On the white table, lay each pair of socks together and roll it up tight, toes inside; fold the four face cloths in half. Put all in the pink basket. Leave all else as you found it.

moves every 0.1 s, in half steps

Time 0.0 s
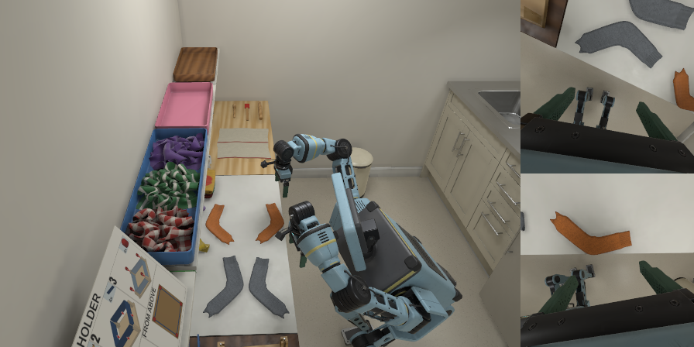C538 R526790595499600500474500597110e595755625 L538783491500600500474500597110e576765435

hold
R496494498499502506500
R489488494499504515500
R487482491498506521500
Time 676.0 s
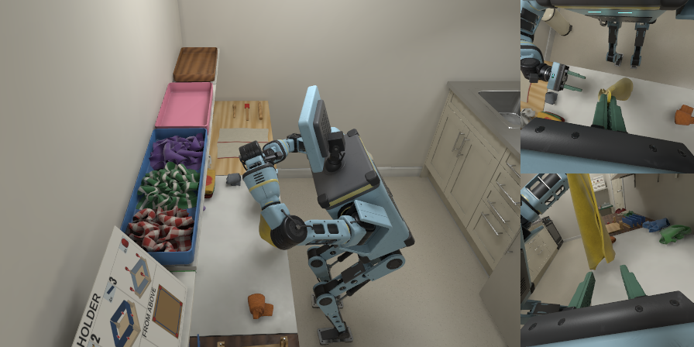C538 R509790582497528404400500503046e552795698 L509741544530590531504531405003e525733471

R519502481497514501500e508486511
R519504481498514499500
R517502482498514499500
R515502485497510501500
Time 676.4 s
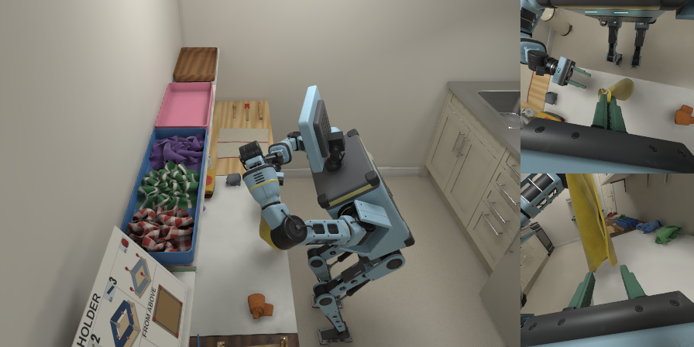C538 R513791578487527405401500514046e553793700 L509741544530590530504531405003e525733471

R509502491497506501500
R505502496
hold
hold
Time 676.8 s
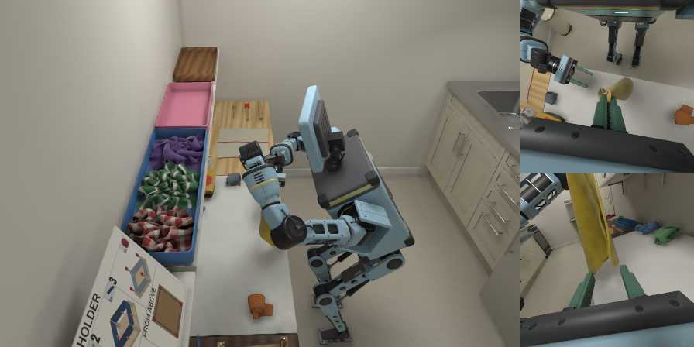C538 R514791577485526405401500516046e553793700 L509741545530590530504531405003e525733471

hold
hold
hold
hold
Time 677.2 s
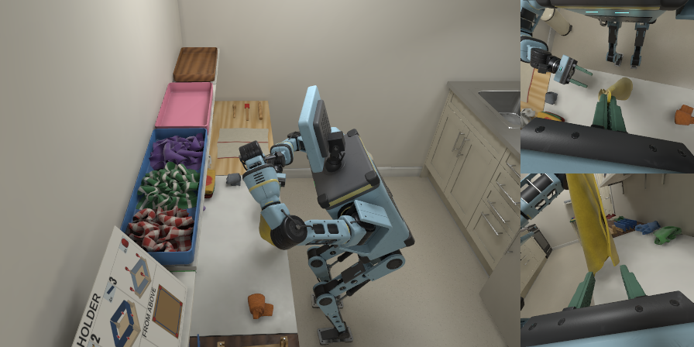C538 R514791577485526405401500515046e553793700 L509741545530590530504531405003e525733471

hold
hold
hold
hold
hold
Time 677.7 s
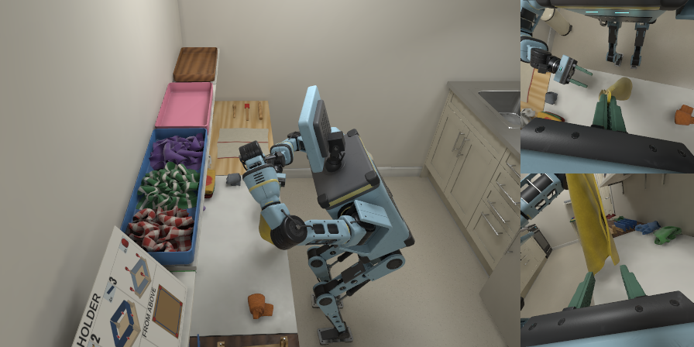C538 R514791577485526405401500515046e553793700 L509741545530590530504531405003e525733471

R497504496500502500497
R494508494500502500496
R490512493501502498500
R488516489501504498496
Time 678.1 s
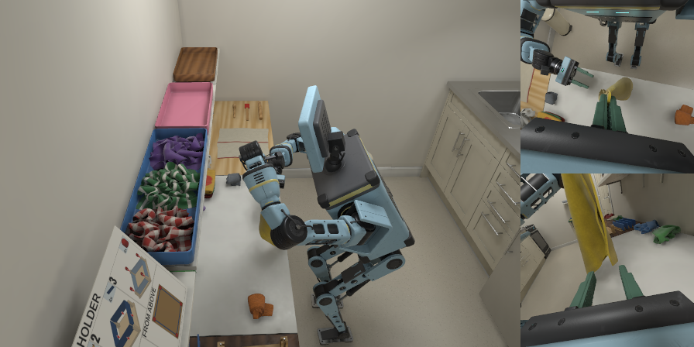C538 R512793576484526405401500517038e552794698 L509741545530590530504531405003e525733471

R484516487500504500500
R484516487500504500500
R487516486
R490514485500502500500
